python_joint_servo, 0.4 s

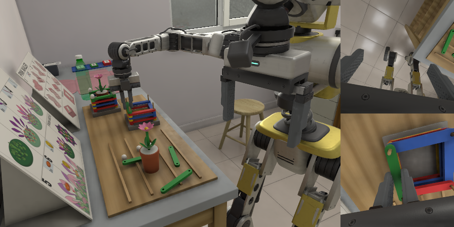R joints 111 86 -109 101 -88 93 126, 370 -468 977, 0 0 -100, -93 37 0, 14. L joints 129 31 -109 88 -57 94 -127, 447 140 1152, 0 0 -100, 0 -100 0, 110. Torso joints 411. Base. Camera 770 339 1355, -54 -72 -43, -78 62 -7
right.servo_j([1.946, 1.509, -1.896, 1.758, -1.543, 1.618, 2.200])
right.gripper.move(0.014)
left.servo_j([2.257, 0.534, -1.900, 1.529, -0.995, 1.648, -2.221])
left.gripper.move(0.110)
torso.move(0.411)
base.move(0.000, 0.000, 0.000)

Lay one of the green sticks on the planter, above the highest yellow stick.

right.servo_j([1.942, 1.510, -1.898, 1.759, -1.545, 1.611, 2.200])
right.gripper.move(0.024)
